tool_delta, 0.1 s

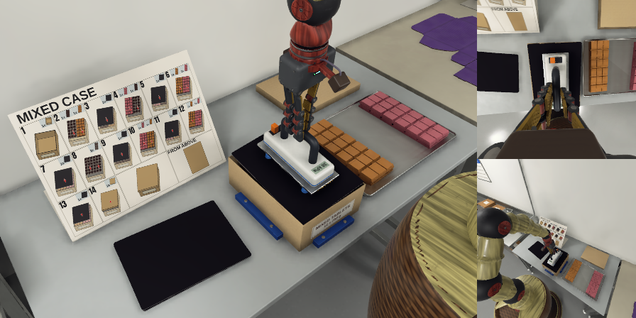R 119 544 668, 2 99 11, 80 -8 60, 17. Base. Camera 778, -1 69 72, 100 1 0

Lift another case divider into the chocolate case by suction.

R501501516504496500492 B500500500
